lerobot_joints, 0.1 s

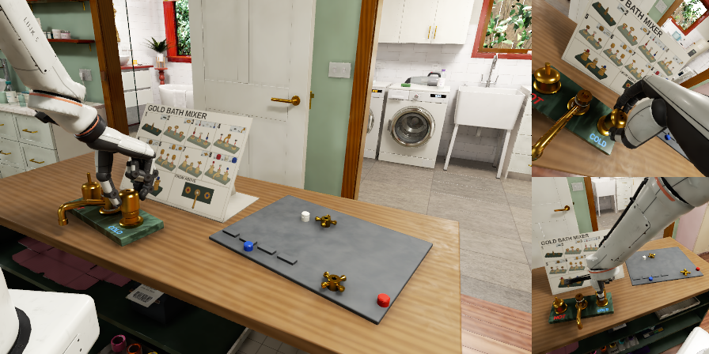R joints -10 10 131 -77 28 95, 568 23 102, 0 0 -100, 87 -50 0, 40, tips 22 35 176, 34 96 178, 9 96 178, -15 61 79, -31 60 72. Torso joints 547. Base. Camera -191 -369 464, 93 6 -36, 8 -100 2
{"j1.pos": -10.5, "j2.pos": 9.9, "j3.pos": 131.3, "j4.pos": -77.1, "j5.pos": 28.3, "j6.pos": 95.2, "grip.pos": 30, "thumb_x.pos": 21.5, "thumb_y.pos": 34.6, "thumb_z.pos": 176.4, "index_x.pos": 34.1, "index_y.pos": 96.2, "index_z.pos": 177.8, "middle_x.pos": 8.8, "middle_y.pos": 96.0, "middle_z.pos": 177.8, "ring_x.pos": -14.6, "ring_y.pos": 61.3, "ring_z.pos": 79.3, "little_x.pos": -31.2, "little_y.pos": 59.7, "little_z.pos": 71.8, "t1.pos": 546.9, "forward.pos": 0.0, "left.pos": 0.0, "turn_left.pos": 0.0}

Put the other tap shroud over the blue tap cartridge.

{"j1.pos": -10.5, "j2.pos": 10.6, "j3.pos": 131.4, "j4.pos": -78.9, "j5.pos": 28.0, "j6.pos": 97.4, "grip.pos": 19, "thumb_x.pos": 22.5, "thumb_y.pos": 53.6, "thumb_z.pos": 171.7, "index_x.pos": 32.1, "index_y.pos": 85.5, "index_z.pos": 175.4, "middle_x.pos": 8.6, "middle_y.pos": 87.2, "middle_z.pos": 174.9, "ring_x.pos": -15.0, "ring_y.pos": 61.8, "ring_z.pos": 79.0, "little_x.pos": -30.6, "little_y.pos": 59.6, "little_z.pos": 71.8, "t1.pos": 547.0, "forward.pos": 0.1, "left.pos": 0.0, "turn_left.pos": 0.0}
